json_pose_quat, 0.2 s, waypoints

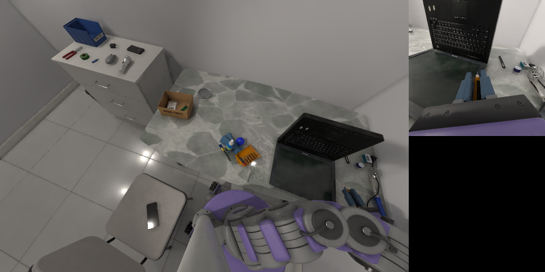R 454 -395 74, 84 50 -21, 54 -79 28, 19. Base. Camera 25 170 796, 38 25 -89, 54 -84 0
{"arm": {"position": [0.454, -0.395, 0.074], "rotation": [0.077, -0.712, -0.311, -0.625], "gripper": 0.019}, "base": [0.000, 0.000, 0.000]}

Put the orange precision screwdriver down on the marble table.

{"arm": {"position": [0.430, -0.418, 0.066], "rotation": [0.093, -0.711, -0.192, -0.670], "gripper": 0.000}}
